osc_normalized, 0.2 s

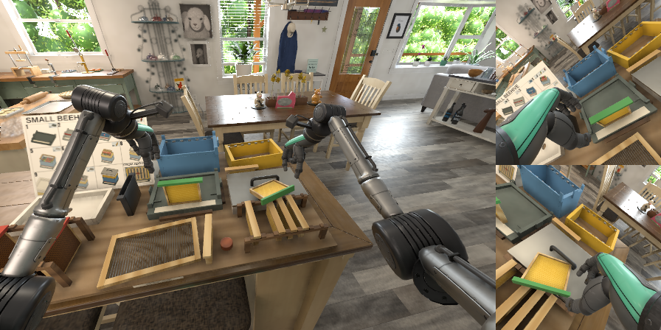R 615 -231 1058, -25 11 -96, 94 26 -22, 32, tips 15 13 125, 15 76 126, 6 44 74, -10 40 66, -21 39 60. L 598 185 1140, 2 -3 -100, -100 -7 -2, 53, tips 15 -13 125, 21 -79 126, 4 -82 126, -12 -81 121, -27 -86 110. Base. Head -8 32. Camera 102 -13 1438, 82 -12 -55, -14 -99 0

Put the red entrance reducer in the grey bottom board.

[0.001, -0.046, -0.018, 0.002, 0.039, 0.167, 0.60, 0.000, 0.032, 0.000, 0.000, -0.042, 0.000, 0.000, 0.000, 0.000, 0.000, 0.000, 0.000, 0.000, 0.000, 0.000, 0.000, 0.000, 0.000, 0.000, 0.000, 0.000, 0.11, 0.000, -0.012, 0.001, 0.000, 0.010, 0.000, 0.000, 0.003, 0.000, 0.000, 0.002, 0.000, -0.001, 0.020, 0.003, 0.000, 0.000, 0.000, 0.000, 0.000]
